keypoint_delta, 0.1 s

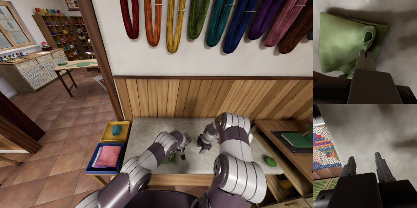R 329 747 392, -6 100 -1, 0 1 100, 46. L 137 826 415, -27 96 10, 96 27 -3, 3. Base. Camera 1717, 0 63 78, 100 -1 0

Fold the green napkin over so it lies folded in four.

R500500500 L501503500498500499507503499 B500500500
